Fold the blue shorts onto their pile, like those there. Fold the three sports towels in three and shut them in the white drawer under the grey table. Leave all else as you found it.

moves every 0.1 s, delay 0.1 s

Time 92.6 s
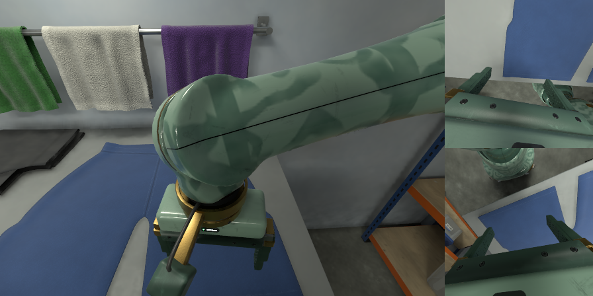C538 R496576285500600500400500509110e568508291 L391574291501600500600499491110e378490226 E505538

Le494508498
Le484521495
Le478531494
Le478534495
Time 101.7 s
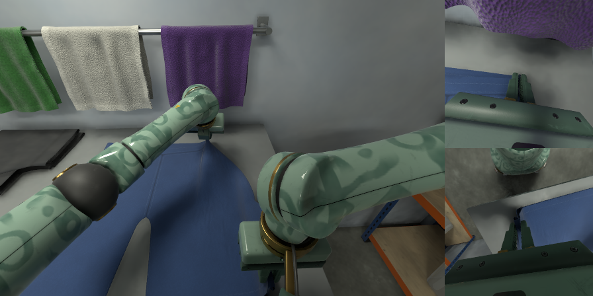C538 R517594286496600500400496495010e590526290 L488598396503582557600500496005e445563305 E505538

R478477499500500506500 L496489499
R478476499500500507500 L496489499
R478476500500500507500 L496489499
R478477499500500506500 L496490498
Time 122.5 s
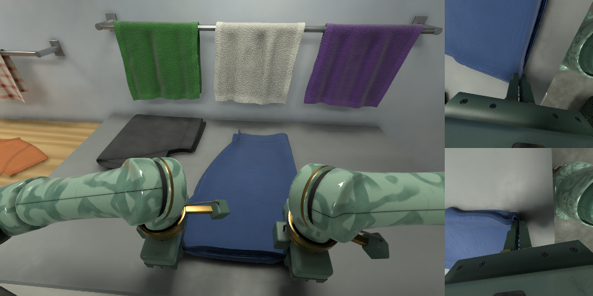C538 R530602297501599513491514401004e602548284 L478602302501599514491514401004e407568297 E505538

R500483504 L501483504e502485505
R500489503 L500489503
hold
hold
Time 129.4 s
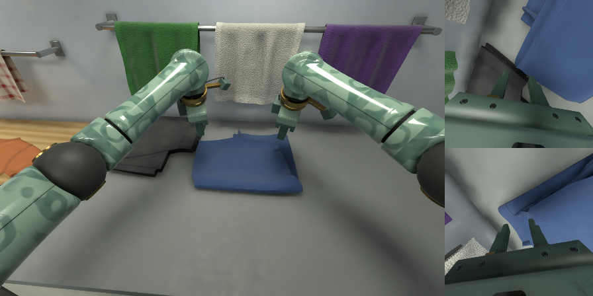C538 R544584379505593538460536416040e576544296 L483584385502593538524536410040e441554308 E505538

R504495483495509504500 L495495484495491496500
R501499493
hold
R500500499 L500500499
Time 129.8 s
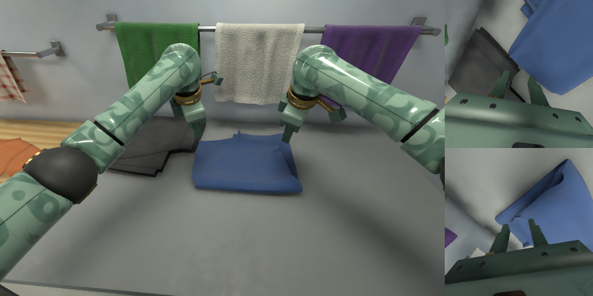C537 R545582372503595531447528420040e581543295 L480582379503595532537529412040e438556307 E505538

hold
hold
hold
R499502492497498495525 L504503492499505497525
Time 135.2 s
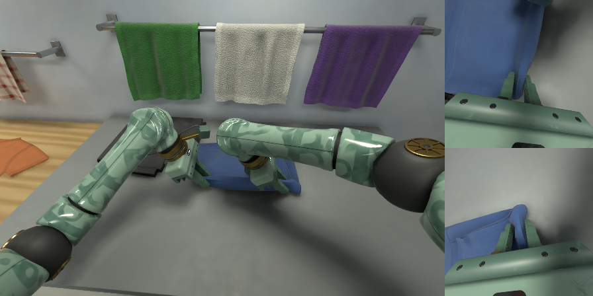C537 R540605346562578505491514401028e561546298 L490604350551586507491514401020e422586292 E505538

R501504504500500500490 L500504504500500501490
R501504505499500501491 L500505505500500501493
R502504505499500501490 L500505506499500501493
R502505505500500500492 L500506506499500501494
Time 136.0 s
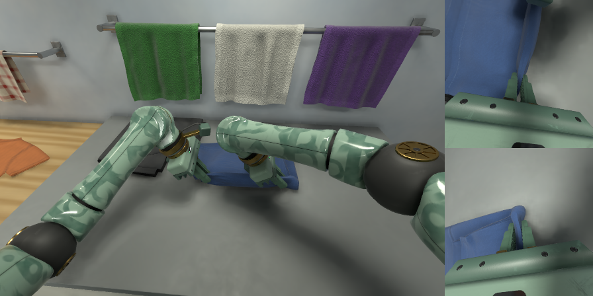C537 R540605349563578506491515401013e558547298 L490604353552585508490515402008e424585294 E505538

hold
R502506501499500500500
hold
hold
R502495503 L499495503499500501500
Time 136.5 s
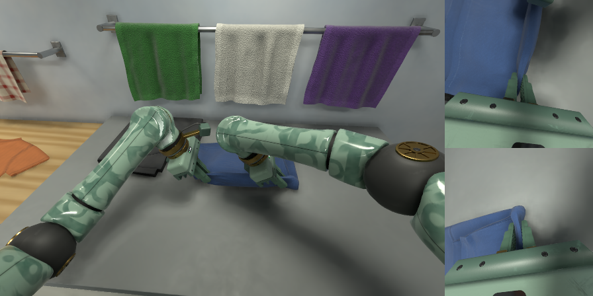C537 R540605349563578506491514401013e558547298 L490604353552585508491515402008e424586294 E505538

R502484504498500501500 L499485505498500501500
R502477504 L500477505498500501500
R501473502499501500500 L501474503
R500472502499501500500 L500473502499500501500
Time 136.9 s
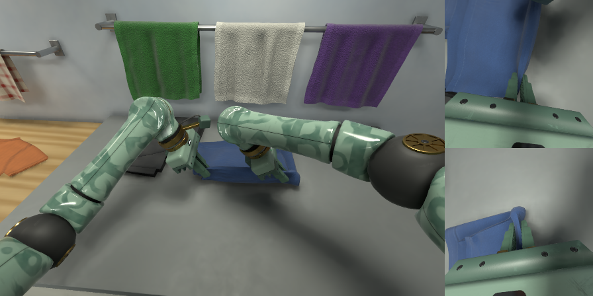C538 R540599349562578504491512401012e559543297 L490599354551586506491512401008e424581296 E505538

R500473503498500500500 L500474503498500500500e504483510
R501473503498500501500 L501473503498500500500
R502473503499500502500 L502473503499500501500
R503472503499500503500 L502472503499500502500
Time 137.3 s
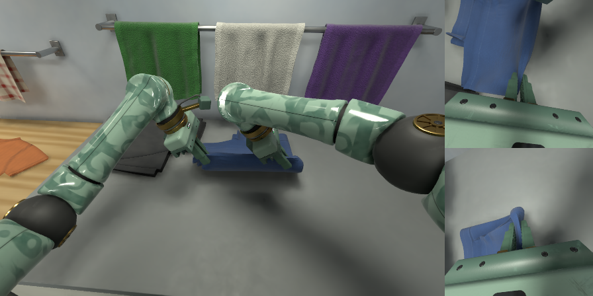C538 R541588350561579502491510401012e557536298 L490588355551586504491510401008e425574300 E505538

R503473503499500503500 L502472504
R503473504499500503500 L503473504499500501500
R503472504499500503500 L502473504499500501500
R503472503499500503500 L502472503499500501500
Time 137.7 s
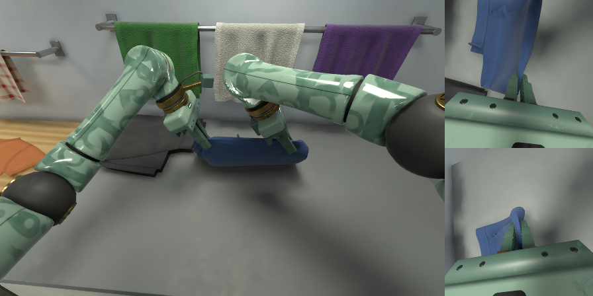C538 R541578352558581502491509401012e558530297 L491578357549587503491509401008e427564304 E505538

R503472503500500503500 L502472503499500501500
R503470502500499503500e499480496 L502470502499499502500
R503468501499499503500e497476493 L502468500499498503500
R503467500499499504500 L503466498500498503500
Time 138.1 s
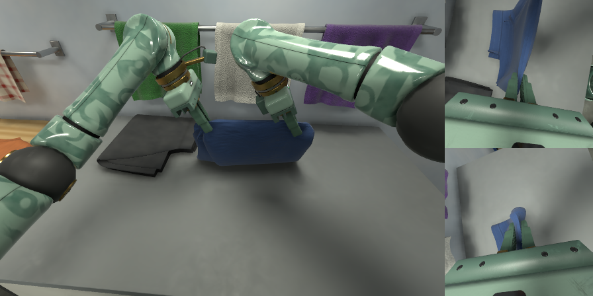C538 R543565354554584501491507401012e557523296 L492565359547588502491506401008e430554307 E505538

R503466500499499504500 L503465497500499503500
R504466499499498504500 L503466497499499503500
R504467500499498503500 L502467498499499503500
R503466500500499503500 L502466498499499503500
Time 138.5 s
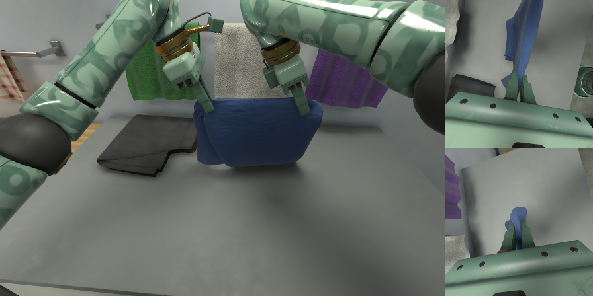C538 R544552354549587500493505400012e555514293 L494552358543590502493505400008e432541309 E505538

R503468499500499503500 L502469498499499503500
R502479499 L501479499
L501492499500499501500
L499500500
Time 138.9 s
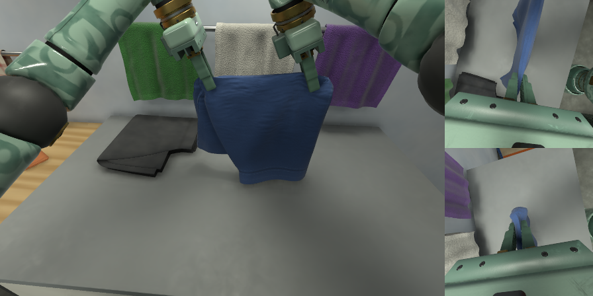C538 R545540355546589501494504400012e551510291 L495540358540592501494503400008e437529308 E505538

hold
hold
hold
hold
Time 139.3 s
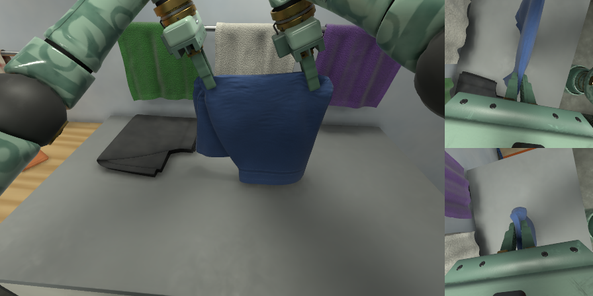C538 R545540355546589501494504400012e551510291 L495540358539592501494503400008e437529308 E505538

hold
hold
hold
hold
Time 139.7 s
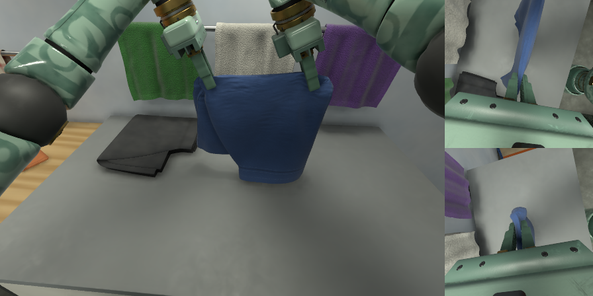C538 R545540355546589501494504400012e551510291 L495540358539592501494503400008e437529308 E505538

hold
hold
hold
hold
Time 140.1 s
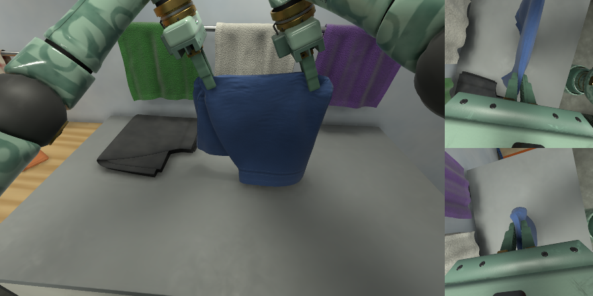C538 R545540355546589501494504400012e551510291 L495540358539592501495503400008e437529308 E505538

hold
hold
hold
hold
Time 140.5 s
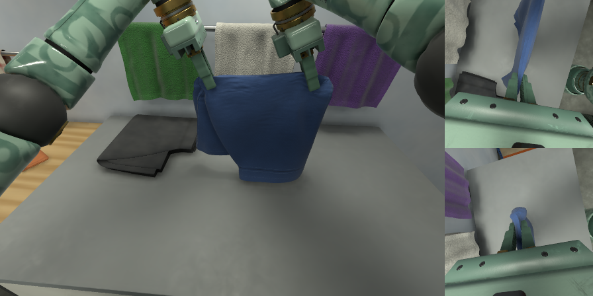C538 R545540355546589501494504400012e551510291 L495540358539592501495503400008e437529308 E505538

hold
hold
hold
hold
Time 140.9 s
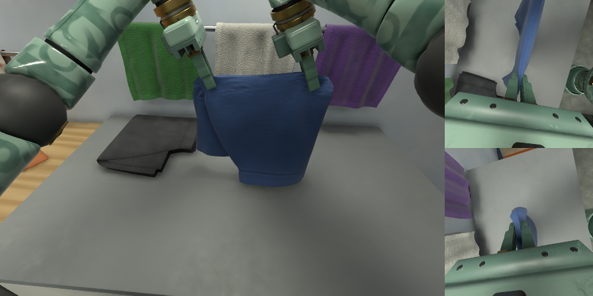C538 R545540355546589501494504400012e551510291 L495540358539592501495503400008e437529308 E505538

hold
hold
hold
hold
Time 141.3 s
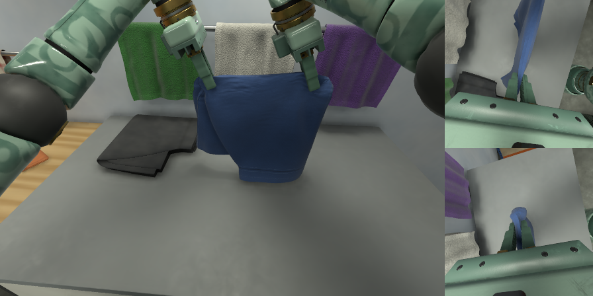C538 R545540355546589501494504400012e551510291 L495540358539592501494503400008e437529308 E505538

hold
hold
hold
hold
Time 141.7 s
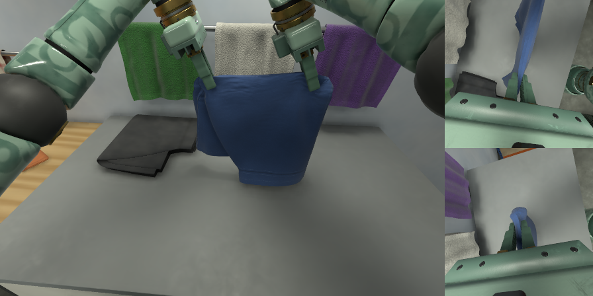C538 R545540355546589501494504400012e551510291 L495540358539592501494503400008e437529308 E505538

hold
hold
R505498503499495500500 L505498493500495500500
R509497507499489500500 L511498487500489500500e495507501
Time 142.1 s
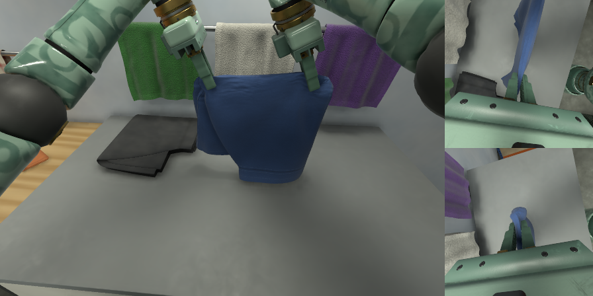C538 R545540355546589501494504400012e551510291 L495540358539592501494503400008e437529308 E505538

R511497508499486499500 L514498484499486499500
R511497508499486499500 L515497484498486499500
R510497508499486499500 L514497484499487499500
R509498508499486499500 L513497484499487499500
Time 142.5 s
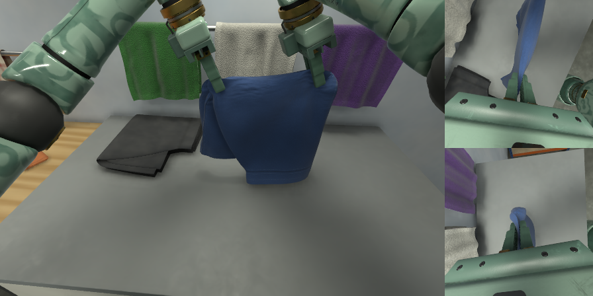C538 R549539358546589507512502401008e555511292 L500539352539592507513502401007e434531308 E505538

R510498509499486499500 L513497485499486499500
R509498509500486499500 L514497485499486499500
R508498507501487499500 L515498486499488498500
R507498506501487498500 L517499487500488498500
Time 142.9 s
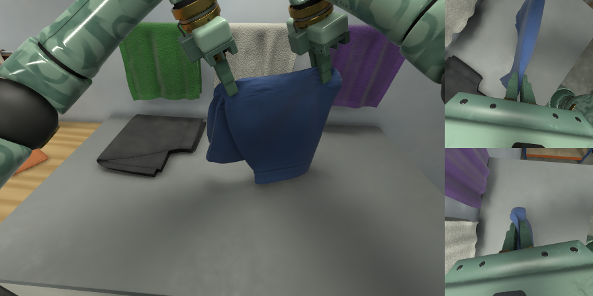C538 R553539362545588515531500405008e561513293 L505539346538591514532501405007e433530308 E505538

R507498506501488498500 L518499488501488498500
R507499506501488498500 L518499488501488499500
R506499505501488498500 L517498488501488499500
R506499505502488498500 L517498488501488499500
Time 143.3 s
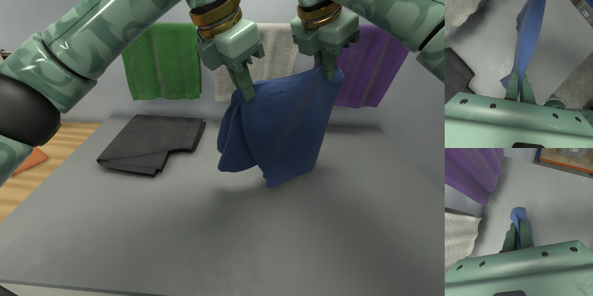C538 R556538365544587523546501411007e567515293 L512539342537591520546500411007e435528308 E505538

R506499506502488498500 L517499488501488498500
R506499506501488498500 L518499488501488498500e512495499
R506499506501488498500 L517499488501488498500
R505499505502488498500 L517498488501488498500
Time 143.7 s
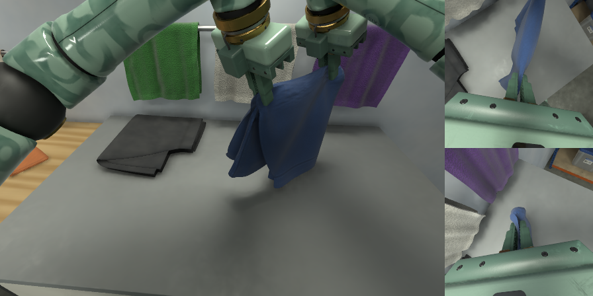C538 R559538368541585533562500422007e573518293 L520539337534590528563501422007e439526308 E505538

R505500505502488497500 L519499490501488498500
R505501505501487497500 L523501492500488498500
R505502505501487498500 L524501494500488498500
R506502505502488498500 L524501494501488498500
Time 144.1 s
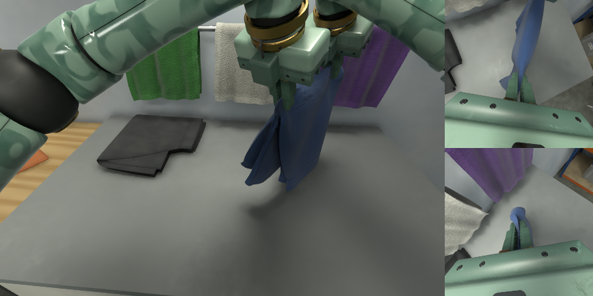C538 R561539370537583542575499434007e579521293 L528539333531589534575499434007e446522306 E505538

R505501505502488497500 L523501493501488498500
R505501505501487497500 L523501493501487498500
R505501505501487497500 L523501493501487497500
R505501504502487498500 L523501493501488497500
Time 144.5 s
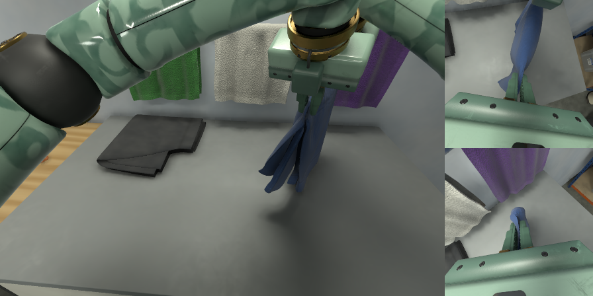C538 R563540373532581549586498449007e584525292 L538540331526588540586498449007e456518304 E505538

R504501504502487498500 L523501493501488498500
R503502504501488497500 L521501494501488498500
R497509504500493496500 L508508497501492496500
R490515504500497495500 L494515501500497494500e486514510
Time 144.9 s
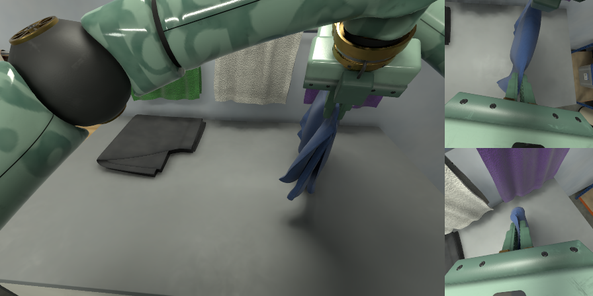C538 R565541375525579556594495465007e589529291 L547541328521587545593496465007e466515299 E505538

R484519505500499494500 L485519504500500494500e476521515
R485519504500500494500 L485519504500500494500
R487519503500500494500 L486520503500500494500
R487519503500500494500 L486520503500500494500
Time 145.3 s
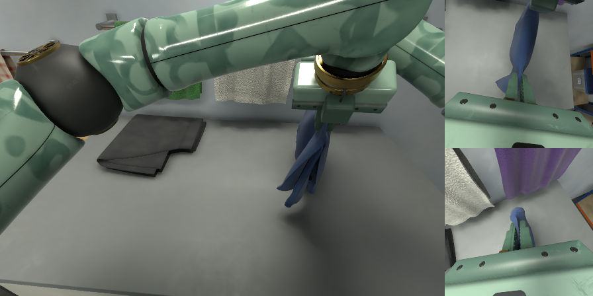C538 R560548377530577556594488467007e586532292 L544548329527585546594488467007e459521304 E505538

R485521505500500493500 L484522505500500494500
R484523507500500493500 L484524507500499494500
R483525508500499493500 L484525507500499493500
R483525508501499493500 L484525507500500493500
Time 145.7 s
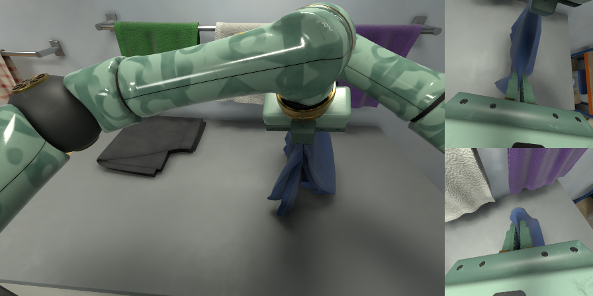C538 R554558379537574556592479467007e579536295 L538558332534582546592480468007e448531308 E505538

R484525507501499493500 L483525507500500493500
R484524507501499493500 L483525507500499493500
R485523507501499494500 L485524506501499494500
R486523507501499494500 L486524506501499494500
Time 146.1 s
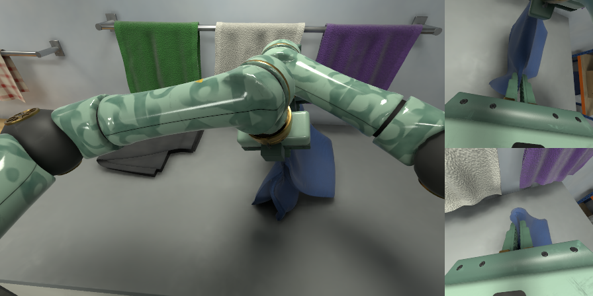C538 R549567382542571557590471468007e571541297 L532567335541579546590471468007e437542309 E505538

R487522506501499495500 L486523506501499494500
R487521506501499495500 L487522506502498495500
R492513504 L492513503501499497500
L497504500
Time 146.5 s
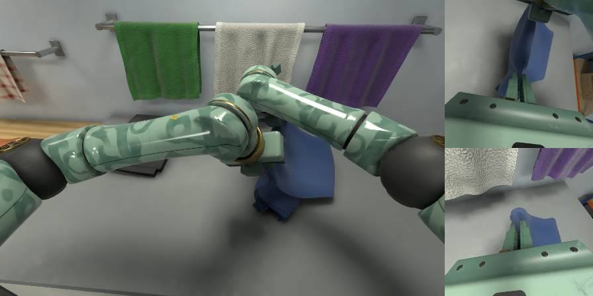C538 R543577385547567558588464469007e561545298 L526577338547574547588464469007e428553307 E505538

R501499499 L500499499
hold
hold
hold
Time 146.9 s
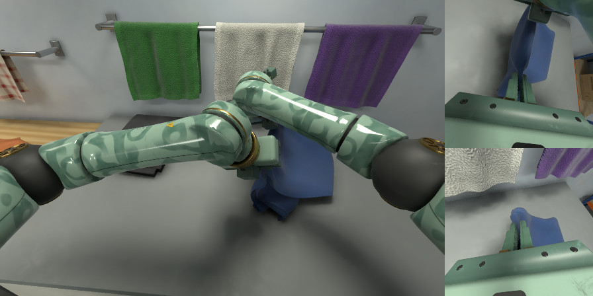C538 R541579386548565558588463469007e560546298 L525580339548573548588463469007e427554307 E505538

R500499499
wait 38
B501500502
B503501506
B507502511
B510503517
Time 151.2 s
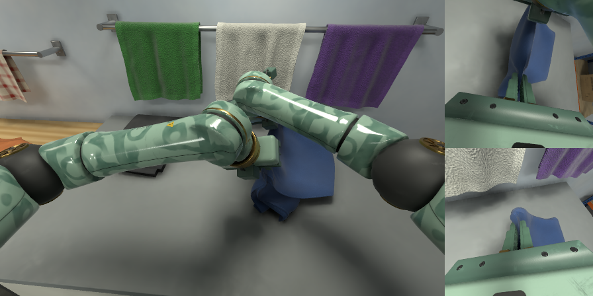C537 R541579386548565558588463469007e560546298 L525580339548573548588463469007e427554307 E505538

B513504522
B515505526
B517506529
B518507531
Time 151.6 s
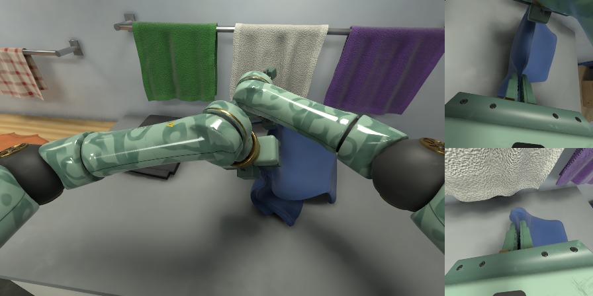C537 R541579386548565558588463469007e560546298 L525580339548573548588463469007e427554307 E505538

B518507531
B518506531
B518506530
B516505528
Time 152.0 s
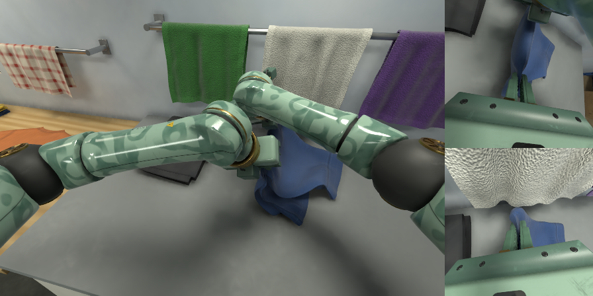C538 R541579386548565558588463469007e560546298 L525580339548573548588463469007e427554307 E505538

B514505524
B511504520
B509503515
B505501509
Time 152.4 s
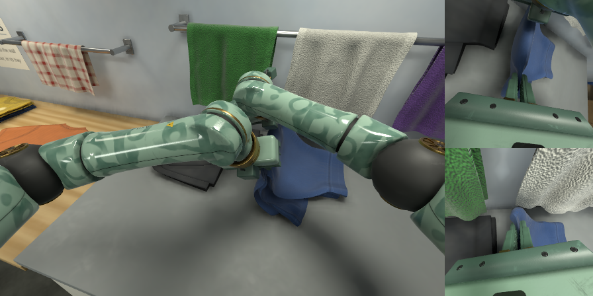C538 R541580386548565558588463469007e560546298 L525580338548573548588463469007e426554307 E505538

hold
hold
hold
hold
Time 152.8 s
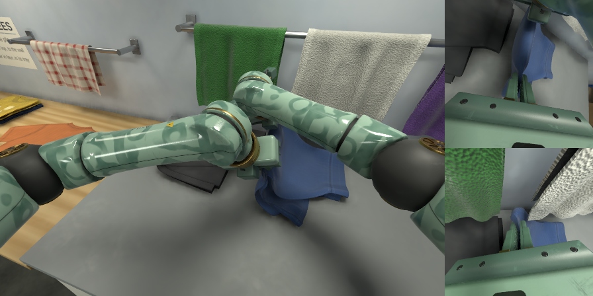C537 R541579386548565558588463469007e560546298 L525580339548573548588463469007e427554307 E505538

hold
hold
hold
hold
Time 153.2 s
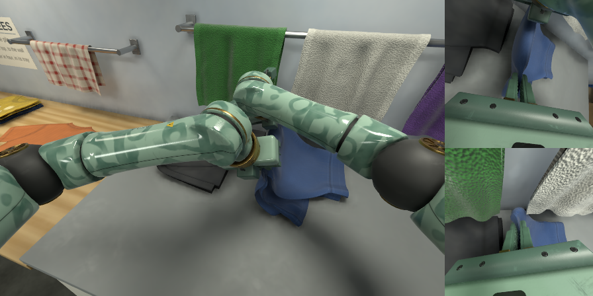C538 R541579386548565558588463469007e560546298 L525580339548573548588463469007e427554307 E505538

hold
hold
hold
hold
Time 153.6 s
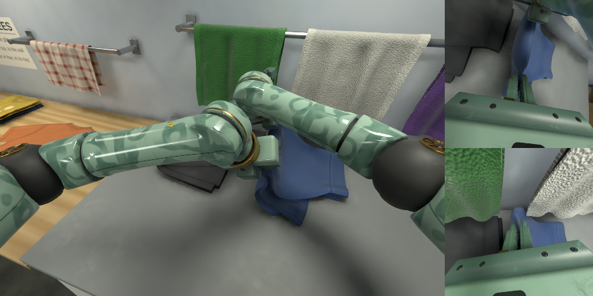C538 R541579386548565558588463469007e560546298 L525580339548573548588463469007e427554307 E505538

hold
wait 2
B501502500
B504511500
B508526500
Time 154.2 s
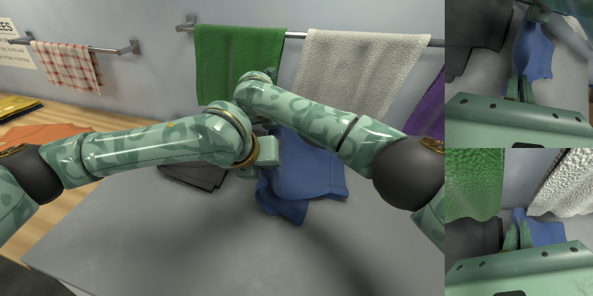C537 R541579386548565558588463469007e560546298 L525580339548573548588463469007e427554307 E505538

B512539500
B514547500
B515547499
B513542499
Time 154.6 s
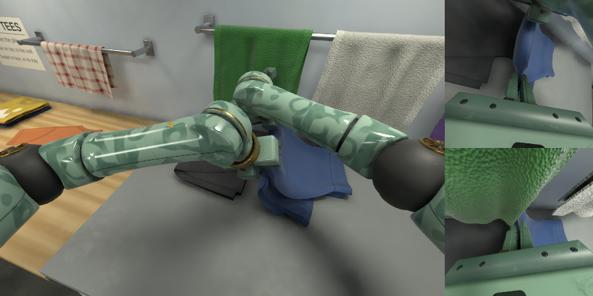C538 R541580386548565558588463469007e563546296 L525580339548573548588463469007e430554306 E505538

B510532499
B505517500
hold
hold
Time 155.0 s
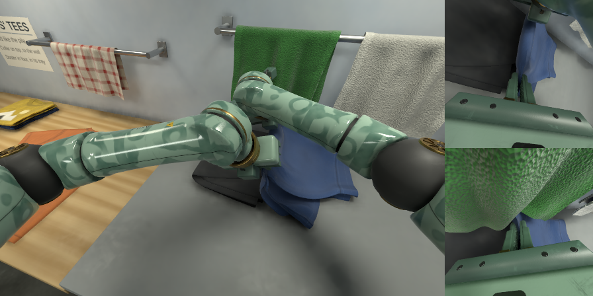C538 R542580386549565558587462469007e561546297 L525580338548573548587462469007e428554307 E505538

hold
hold
hold
hold
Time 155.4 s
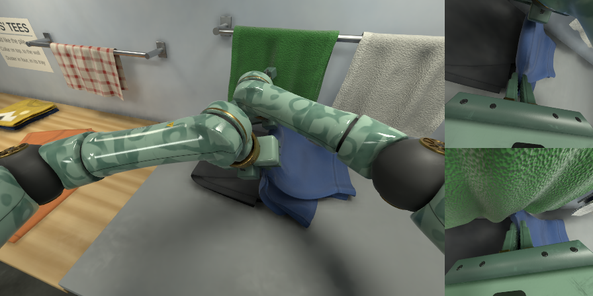C538 R541579386548565558588463469007e560546298 L525580338548573548588463469007e427554307 E505538

hold
hold
hold
hold
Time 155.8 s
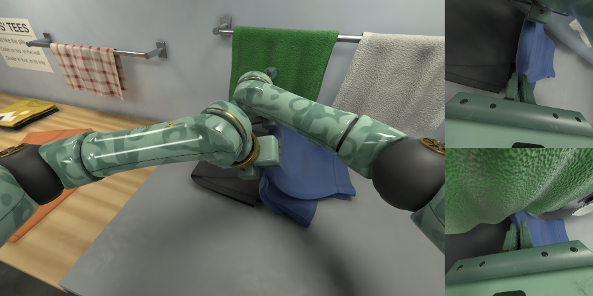C538 R541579386548565558588463469007e560546298 L525580339548573548588463469007e427554307 E505538

hold
hold
hold
hold
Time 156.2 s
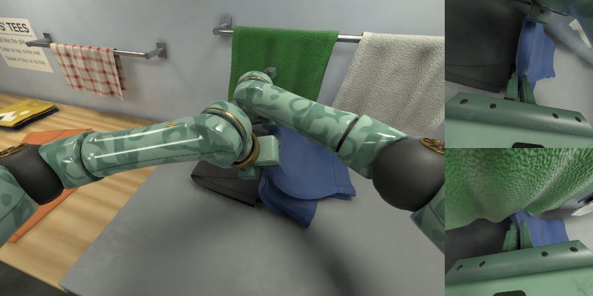C538 R541579386548565558588463469007e560546298 L525580339548573548588463469007e427554307 E505538

hold
hold
hold
hold
hold
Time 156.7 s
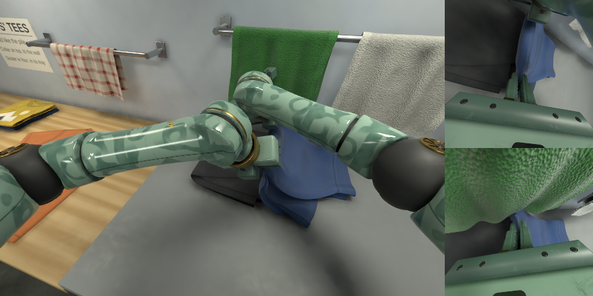C538 R541579386548565558588463469007e560546298 L525580339548573548588463469007e427554307 E505538

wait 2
B501502500
B503511500
B508525500
B512538499
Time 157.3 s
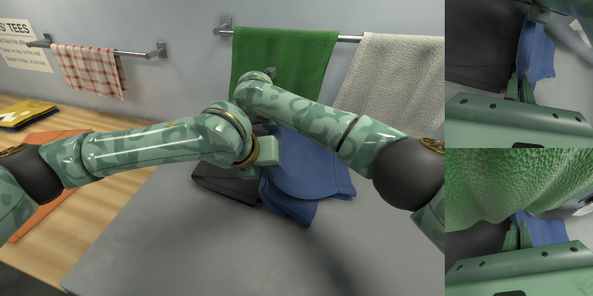C537 R541579386548566558588463469007e559546298 L524580339548574548588463469007e426554307 E505538

B515547499
B515550499
B514546499
B512537499
